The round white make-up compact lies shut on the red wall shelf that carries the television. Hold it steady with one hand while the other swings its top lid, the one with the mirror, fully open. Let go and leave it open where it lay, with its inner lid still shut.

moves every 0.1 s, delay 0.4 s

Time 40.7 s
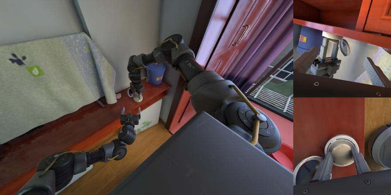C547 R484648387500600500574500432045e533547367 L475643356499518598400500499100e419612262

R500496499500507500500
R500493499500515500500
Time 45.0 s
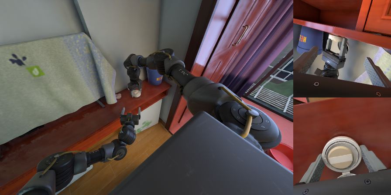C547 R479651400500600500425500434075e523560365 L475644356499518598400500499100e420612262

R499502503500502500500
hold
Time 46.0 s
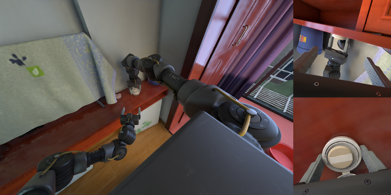C547 R476653407500600500413500451075e511565360 L475644356499518598400500499100e420612262

hold
R500498500500500500510
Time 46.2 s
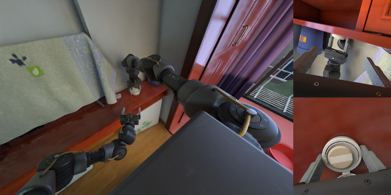C547 R476653407500600500413500451082e510565360 L475644356499518598400500499100e420612262

R501488499
R503475497e521477510
R508464491e535465515
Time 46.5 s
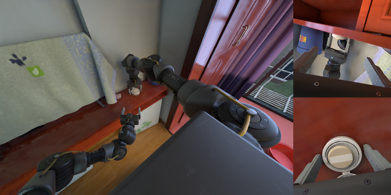C547 R476653407500600500413500451090e510565360 L475644356499518598400500499100e420612262

R513458484e543457517
R519459476e549456513
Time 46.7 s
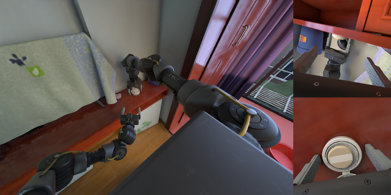C547 R476653407500600500413500451097e510565360 L475644356499518598400500499100e420612262

R522465472e546462508
R521475473e538472504
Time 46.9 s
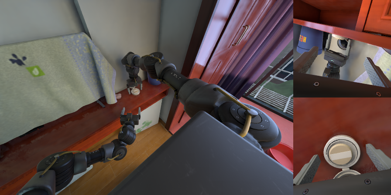C547 R477648407500600500413500451100e514561362 L475644356499518598400500499100e420612261

R518484478e528482502
R510492488e516488500
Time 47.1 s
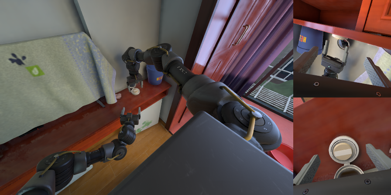C547 R479640404500600501413500451100e523552365 L475643356499518598400500499100e419612262

R504497496e505496500
R500500499
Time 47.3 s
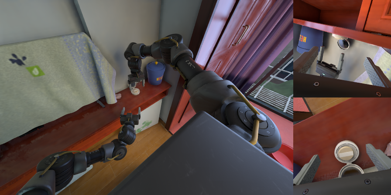C547 R483632398500600501413500451100e533544367 L475643356499517598400500499100e419612262

hold
hold
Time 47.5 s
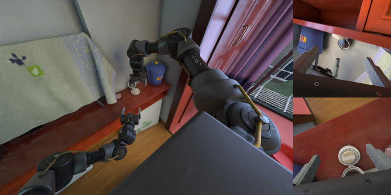C547 R487629394500600501413500451100e539540368 L475643356499517598400500499100e419612262

hold
hold
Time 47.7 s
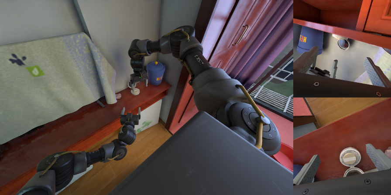C547 R488628393500600501413500451100e540539368 L475643356499518598400500499100e419612262

hold
hold
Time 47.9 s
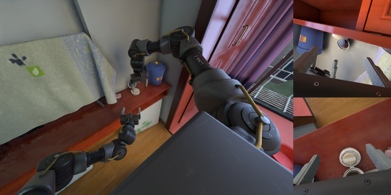C547 R488628392500600500413500451100e540539367 L475644356499518598400500499100e420612262

hold
hold
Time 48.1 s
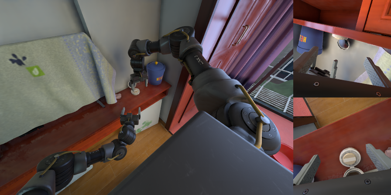C547 R488628392500600500413500451100e540539368 L475644356499518598400500499100e420612262

hold
hold
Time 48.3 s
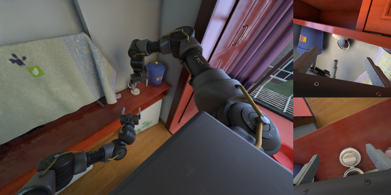C547 R488628392500600500413500451100e540539368 L475644356499518598400500499100e420612262

hold
hold
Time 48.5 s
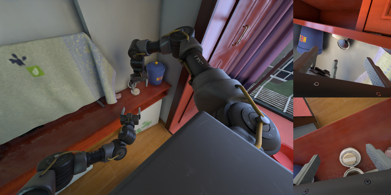C547 R488628392500600500413500451100e540539367 L475644356499518598400500499100e420612262

done
